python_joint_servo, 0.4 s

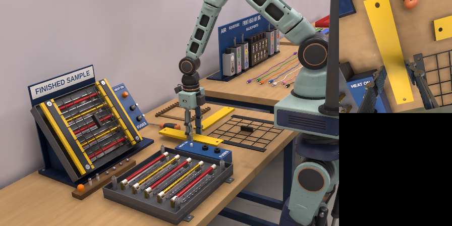R joints -18 40 -1 115 3 25 14, 447 132 47, 0 1 -100, 2 -100 -1, 51. Torso joints 453. Base. Camera -433 1346 714, 59 -72 -36, -79 -61 -8
arm.servo_j([-0.323, 0.702, -0.022, 2.006, 0.047, 0.433, 0.245])
arm.gripper.move(0.051)
torso.move(0.453)
base.move(0.000, 0.000, 0.000)

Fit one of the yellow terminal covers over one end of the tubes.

arm.servo_j([-0.434, 0.500, -0.036, 2.167, 0.048, 0.477, 0.342])
arm.gripper.move(0.046)
